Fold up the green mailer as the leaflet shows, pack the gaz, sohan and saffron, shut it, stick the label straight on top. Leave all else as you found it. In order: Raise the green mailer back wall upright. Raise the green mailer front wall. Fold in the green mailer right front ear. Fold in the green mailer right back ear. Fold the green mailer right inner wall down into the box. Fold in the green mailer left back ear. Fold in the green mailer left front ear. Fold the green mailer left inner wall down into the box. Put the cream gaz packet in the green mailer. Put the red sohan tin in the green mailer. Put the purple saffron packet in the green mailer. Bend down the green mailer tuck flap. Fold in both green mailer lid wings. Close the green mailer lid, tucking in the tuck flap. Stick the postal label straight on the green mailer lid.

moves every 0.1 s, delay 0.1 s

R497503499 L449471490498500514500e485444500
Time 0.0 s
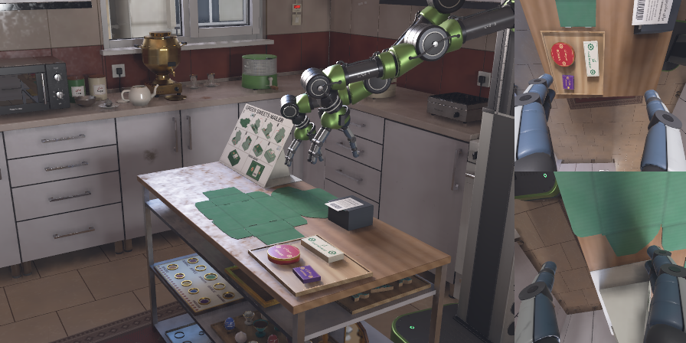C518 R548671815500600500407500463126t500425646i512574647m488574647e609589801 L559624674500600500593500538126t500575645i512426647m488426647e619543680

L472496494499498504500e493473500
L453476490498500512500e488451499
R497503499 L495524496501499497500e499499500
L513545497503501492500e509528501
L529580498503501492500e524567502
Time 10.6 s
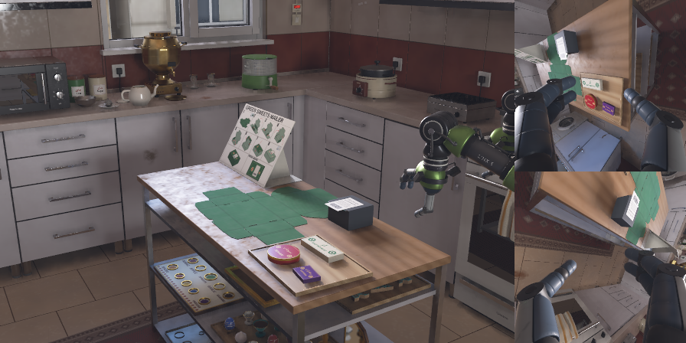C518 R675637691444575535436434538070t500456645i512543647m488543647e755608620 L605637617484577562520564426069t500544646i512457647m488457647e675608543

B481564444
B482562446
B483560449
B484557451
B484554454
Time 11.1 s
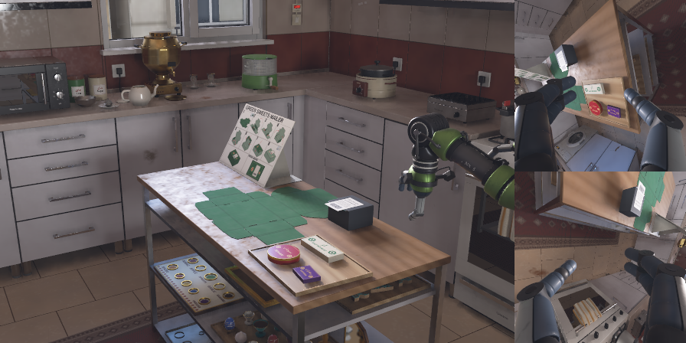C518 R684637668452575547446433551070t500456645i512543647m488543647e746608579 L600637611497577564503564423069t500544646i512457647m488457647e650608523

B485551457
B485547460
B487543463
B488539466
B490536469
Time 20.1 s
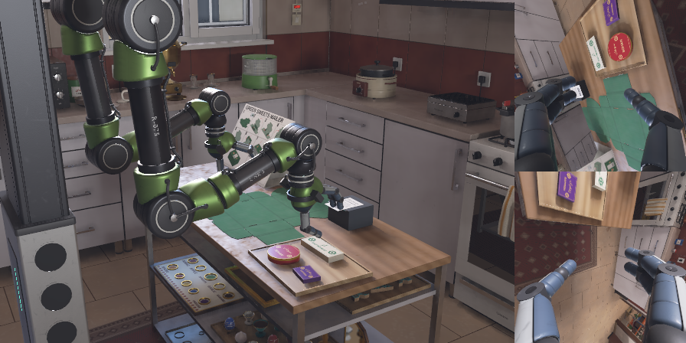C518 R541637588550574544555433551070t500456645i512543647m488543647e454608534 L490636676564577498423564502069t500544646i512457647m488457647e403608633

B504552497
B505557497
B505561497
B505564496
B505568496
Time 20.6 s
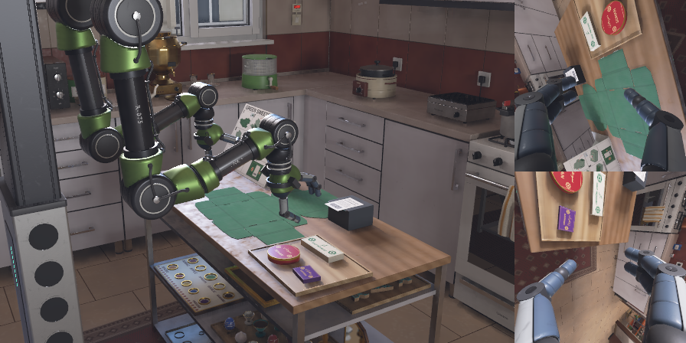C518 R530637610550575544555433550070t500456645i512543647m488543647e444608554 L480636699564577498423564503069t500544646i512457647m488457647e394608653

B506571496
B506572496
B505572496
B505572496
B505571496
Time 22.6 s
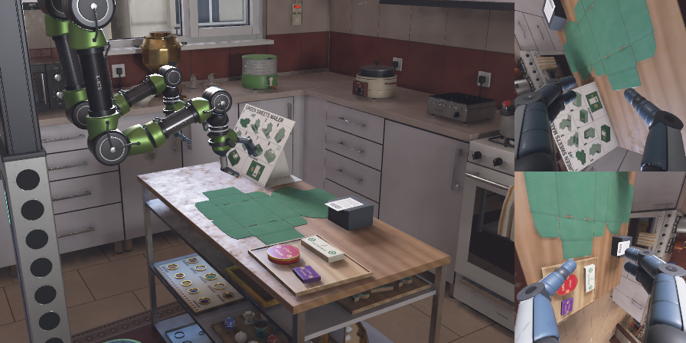C518 R490637697552575542557433548070t500456645i512543647m488543647e401608647 L443636788564577495424564506069t500544646i512457647m488457647e354608748

hold
hold
L501502502
R501503502 L501504501
R501509500e487508494 L501509500e488509493
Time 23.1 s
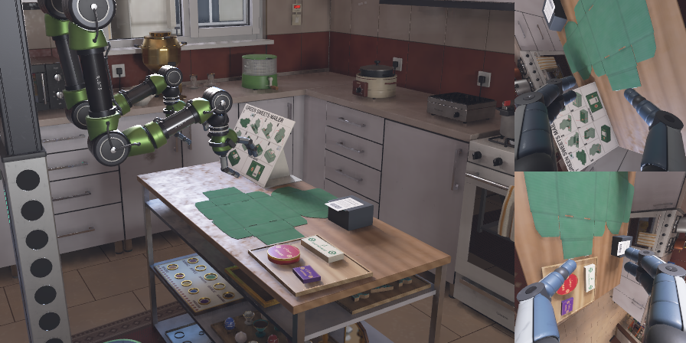C518 R490637697552575542557433548070t500456645i512543647m488543647e401608647 L443636788564577495424564506069t500544646i512457647m488457647e354608748

R501518500e487517494 L501518500e488517493
R502528500e487525493 L502527500e488526493
R502535501e486529493 L502535501e487529492
R502536501e486529493 L502536501e487530492
R501535501e486529493 L501535501e487530492
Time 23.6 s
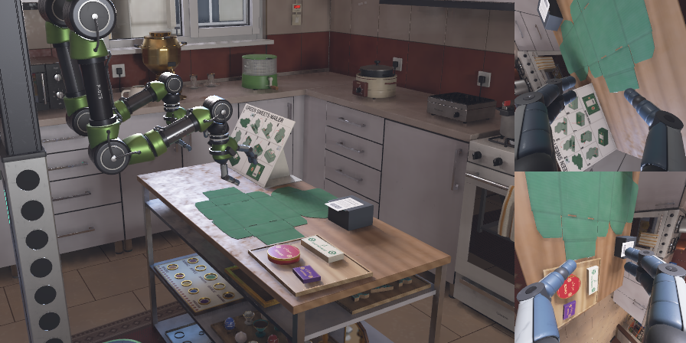C518 R490645697552574542557433548070t500456645i512543647m488543647e400614647 L443644787564577495424564506069t500544646i512457647m488457647e354613748

R501532500e487529493 L501531501e488530493
R501531500e487529494 L501531501e488530493
R501531500e488529494 L501531501e489530493
R501531501e488529494 L502531501e489530493
R501531501e488529494 L502531501e489530493
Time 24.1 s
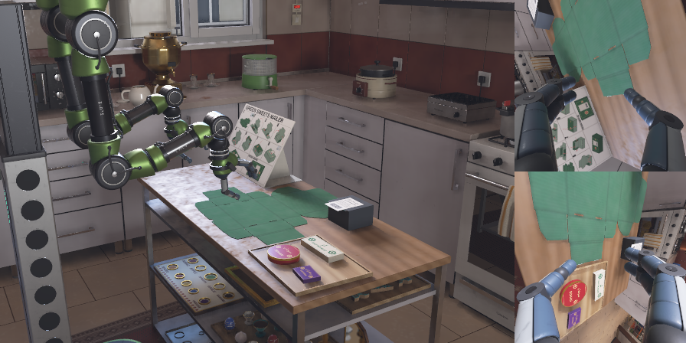C518 R490658697552574542557433548070t500456645i512543647m488543647e400627646 L443657787564577495424564506069t500544646i512457647m488457647e354627747

R502529501e489529494 L502529501e489530494
R502524501e490529495 L501524501e490530494
R502516500e490521495 L501516500e491522494
hold
hold
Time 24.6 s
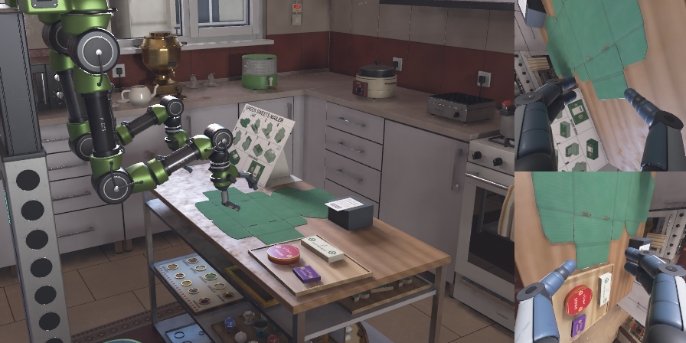C518 R490665697552575542557433548070t500456645i512543647m488543647e400636647 L443665787564576495424564506069t500544646i512457647m488457647e354636748

R501503501
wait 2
R522508510 L522508510
R543513519500500501500 L542514518
R562518527 L560518526
R570520530499500502500 L567521529
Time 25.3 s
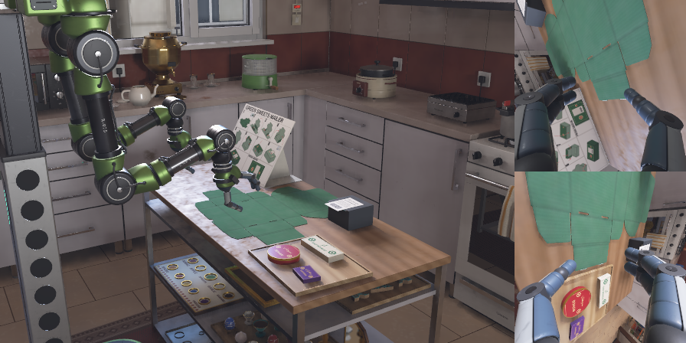C518 R496667699552575542557433548070t500456645i512543647m488543647e409636651 L449667790564576495424564506069t500544646i512457647m488457647e362635752

R571520530 L569521530
R570519530 L568520529
R570518530 L568519529
R570519530499500501500 L568519529
R571519531 L569520530
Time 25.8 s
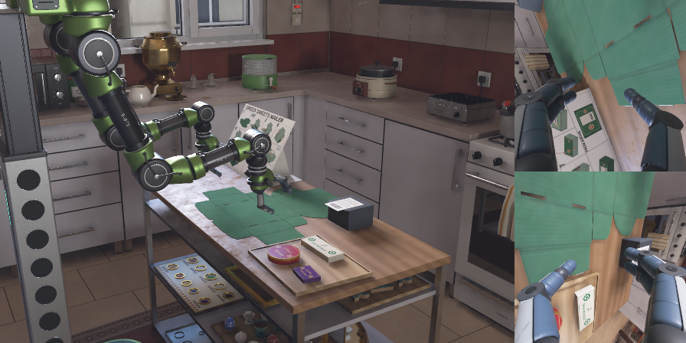C518 R521674710550576541558435548070t500456645i512543647m488543647e429630660 L473673800564577495424564506069t500544646i512457647m488457647e379629762

R569520530 L567520529
R552515523 L550515522
L530510513
R513505506 L513505506
hold
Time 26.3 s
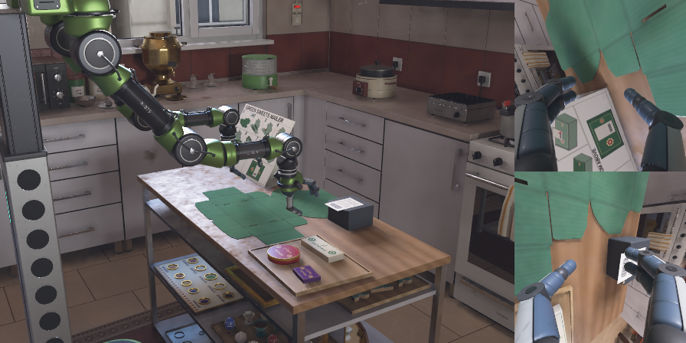C518 R544680720549577541559436549070t500456645i512543647m488543647e452615671 L495680810564577495424564506069t500544646i512457647m488457647e401615772

hold
hold
R505523502 L505523502
R506540502 L506540503
R505549501 L504549502
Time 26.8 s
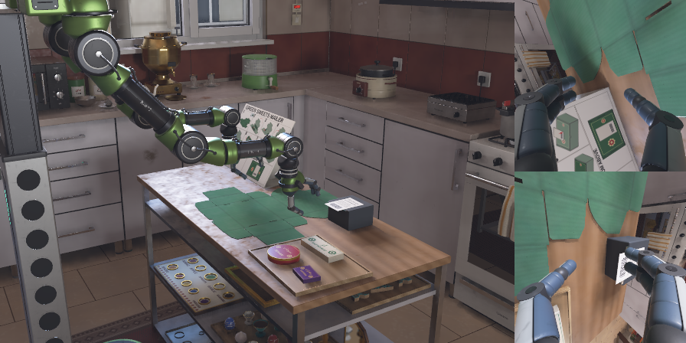C518 R544681720550576541559436549070t500456645i512543647m488543647e453614672 L495681810564577495424564506069t500544646i512457647m488457647e402613773

R503543501 L502543501
R496530498 L495530498
R488517494500499500500 L488518494
R474509489 L476509489500499500500
R462506484500498501500 L465507484500498501500t500503500
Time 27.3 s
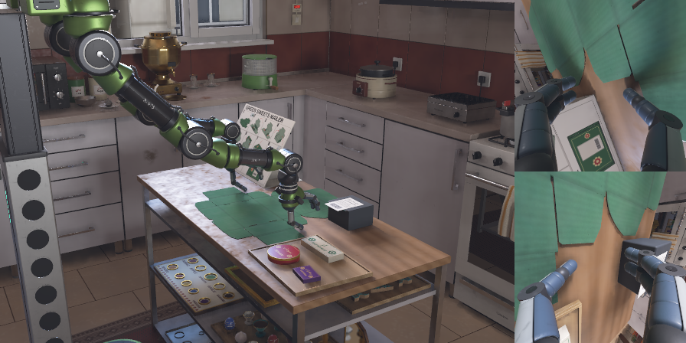C518 R542693719550576541559435549067t500459645i512543647m488543647e452615671 L493693809564576495424565506066t500540645i512457647m488457647e401614772

R454505481500498501500t500495501 L458505481t500505500
R450505481500497501500t500494501 L454505480500498501500t500507500
R448505483t500493501 L453504481499498500500t500508500
R445505487500498500500t500492500 L452504482499498500500t500508500
R442505493t500491500 L450505486499498500500t500509501
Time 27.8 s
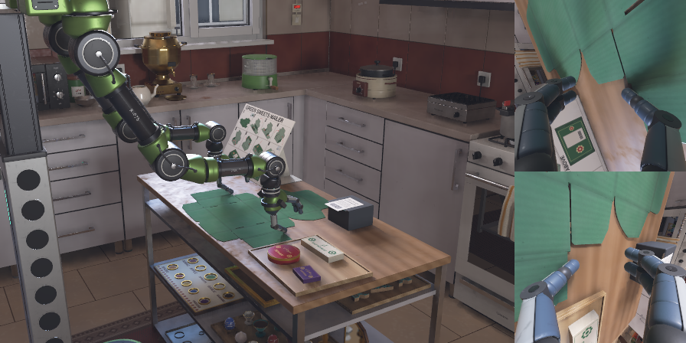C518 R526693713548577542558436551065t500461646i512543647m488543647e436627663 L479693802564577497423564504066t500540645i512457647m488457647e386626764

R441505497t500490500 L448505490
R441505499500499501500t500489500 L446505495t500509501
R444505498 L445505498t500510500
R452505494t500488500 L446505499t500511500
R462505491 L450505497t500512500
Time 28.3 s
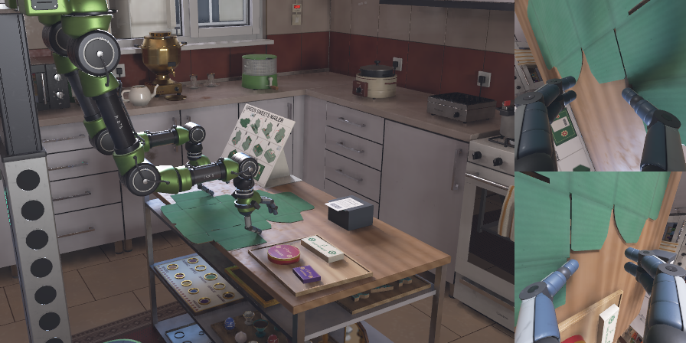C518 R505693711548576543557436551067t500459646i512543647m488543647e416634656 L459693799564576498424565503066t500541646i512457647m488457647e367634756

R475505491t500487499 L457506493t500512499
R487504495 L467504490t500513499
R500495501t500487499 L484495494
R508486505 L498486500t500513499
R510485506 L506485504
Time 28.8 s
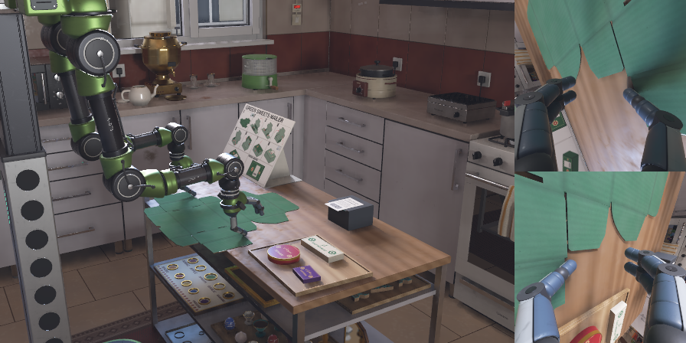C518 R495692709548577543557436552073t500453645i512543647m488543647e409636652 L444692797564577498424564503072t500547645i512457647m488457647e355636749

Rt500499500 Lt500503500
Rt500507501 Lt500493501
Rt500509501 Lt500491501
L501500500
Rt500504500 Lt500496500
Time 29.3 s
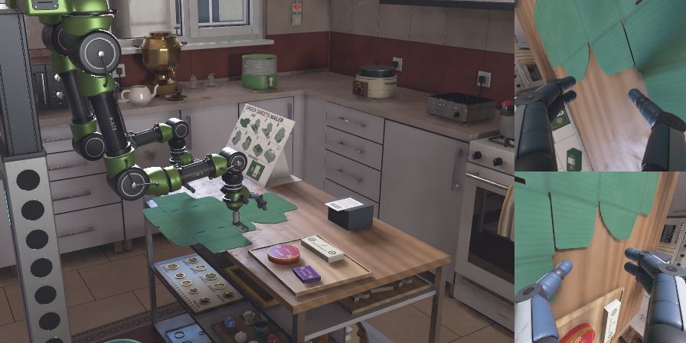C518 R497688710547577543557436552073t500453646i512543647m488543647e410636653 L445688797564577498423564503073t500547646i512457647m488457647e356636750

Lt500498500
hold
R502503501
R503504501 L502502500
R503505501
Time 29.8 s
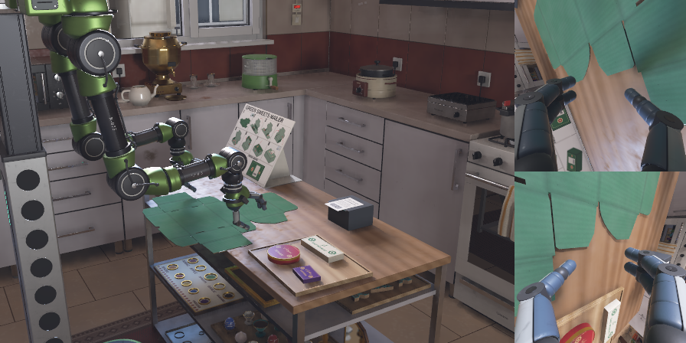C518 R497688710547577543557436551070t500456646i512543647m488543647e410636653 L445688797564577498423564503070t500545646i512457647m488457647e356636750

R503504501
hold
hold
hold
hold
B497507500
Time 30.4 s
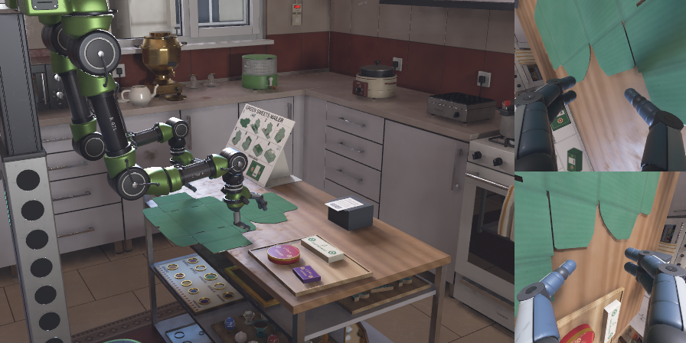C518 R498689710547577543557436551070t500456646i512543647m488543647e411636653 L445688797564577498423564503070t500545646i512457647m488457647e356636750

B493520500
L500503502 B488535500
B485542501
B485541501
B489531501
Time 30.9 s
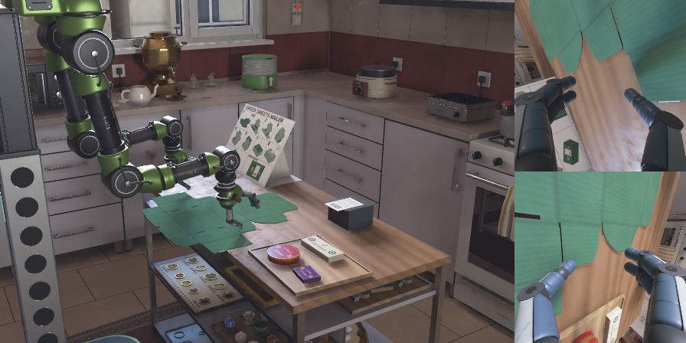C518 R487688720547577543557436552070t500456646i512543647m488543647e398636664 L434688808564577498423564502070t500545646i512457647m488457647e344636761

B495515500
hold
hold
hold
hold
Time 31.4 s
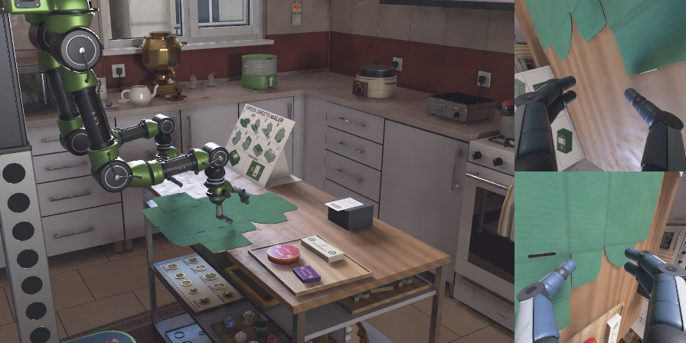C518 R483689724547577543557436551070t500456646i512543647m488543647e396636667 L431688811564577498423564503070t500545646i512457647m488457647e341636764

hold
hold
hold
hold
hold
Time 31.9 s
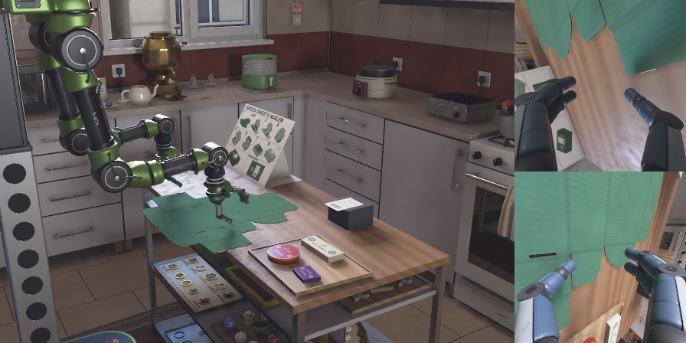C518 R482688725547577543557436552070t500456646i512543647m488543647e395636667 L429688812564577498424564502070t500545646i512457647m488457647e341636764

hold
hold
hold
R496498494496489498500 L503501497490494503500
R492496486493478496500 L506500493480487506500
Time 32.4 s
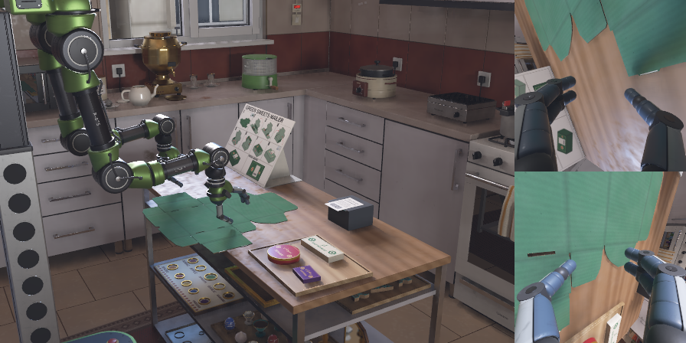C518 R483688724547577543557436552070t500456646i512543647m488543647e395636667 L430688812564577498423564502070t500545646i512457647m488457647e341636764

R489494480490468494500 L509499491472482509500
R487494479489464493500 L509499489468480509500
R486494483488463493500 L509498489468479507500
R484495489488463493500 L509499488469478504500
R483497496488463493500 L508499489471476503500
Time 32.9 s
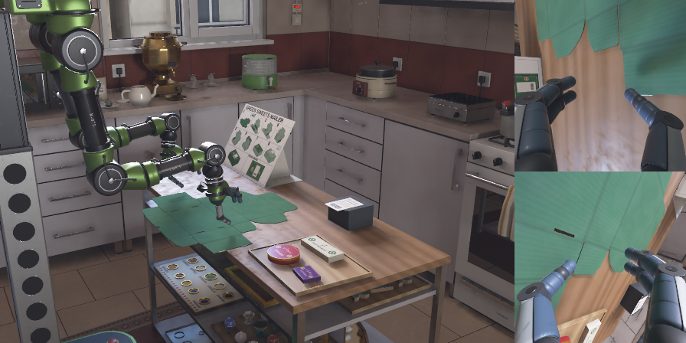C518 R477685718534579551524441577070t500456646i512543647m488543647e390637664 L433687807559579484422550462070t500545646i512457647m488457647e349634772

R481499502488463493500 L508499488471475502500
R480501509488463493500 L508499488470474502500
R480503514488463493500 L508500488468474503500
R479504517488463493500 L509500489466475505500
R479504519488463493500 L509500489464476507500
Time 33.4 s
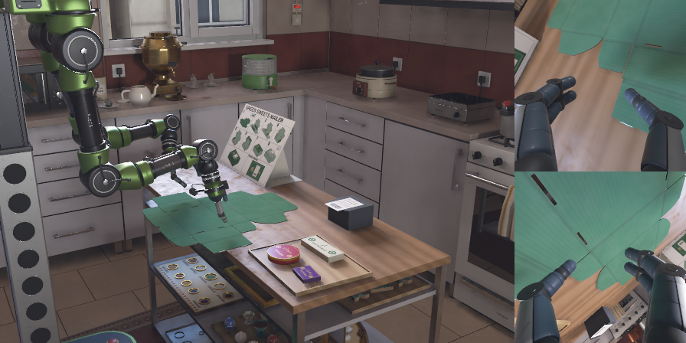C518 R469685720516585550477454586070t500456646i512543647m488543647e387637662 L435686802564573475441524423070t500545646i512457647m488457647e350634775

R479504520488463493500 L509500489463478509500
R479504520488463493500 L509500489462480510500
R479504520488463493500 L509500489462483510500
R478504520488463493500 L509500490461485510500
R478504520489463493500 L509501490461487509500
